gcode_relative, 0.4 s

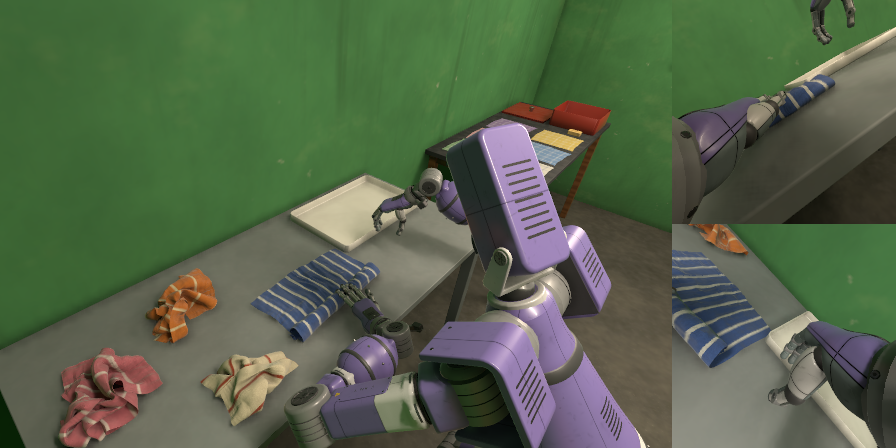R 575 -305 953, 0 0 -100, 94 35 0, 54, tips 15 12 124, 21 81 125, 4 81 125, -12 81 122. L 461 -37 821, 42 -26 -87, -86 21 -48, 30, tips 55 -104 74, 27 -143 97, 5 -153 102, -17 -145 97. Base. Camera 5 653 1702, 53 -64 -56, -75 -66 5

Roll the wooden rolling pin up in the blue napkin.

T2 G91 G1 X0.0 Y0.0 Z-5.0 A0.0 B0.0 C0.0 S29.4
T2 M100 (ring) -1.0 0.2 0.1
